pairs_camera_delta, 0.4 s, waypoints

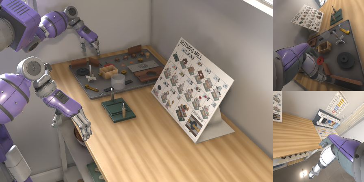R -200 115 1327, 0 84 54, 93 19 -30, 96, tips 15 -12 123, 21 106 124, 4 106 125, -13 107 122. L -232 -204 2233, 11 73 67, -86 -26 43, 49, tips 15 -3 124, 15 -91 125, 6 -43 74, -10 -40 66. Base. Camera 1120, 0 -84 -54

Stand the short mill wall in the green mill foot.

R: position x=+0 y=+0 z=+0 | L: position x=+1 y=+16 z=+21 rotation rx=+0.4 ry=+0.0 rz=+0.1 grip=-1 thumb thumb_x=+0 thumb_y=+0 thumb_z=+0 index index_x=+0 index_y=+0 index_z=+0 middle middle_x=+0 middle_y=+0 middle_z=+0 ring ring_x=+0 ring_y=+0 ring_z=+1 | base forward=+0 left=+0 turn_left=+0.0
